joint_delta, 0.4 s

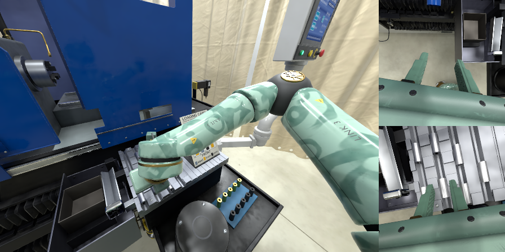R joints 131 22 -108 122 -133 83 -111, 517 -33 206, 50 11 -86, 22 -98 0, 28. L joints 126 82 -59 135 152 -133 104, 410 338 378, 50 0 -87, 0 -100 0, 50. Torso joints 167. Base. Head -23 29. Camera 232 -35 543, 81 -34 -48, -39 -92 0

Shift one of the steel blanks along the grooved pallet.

R494500506480539497470500 B500500500
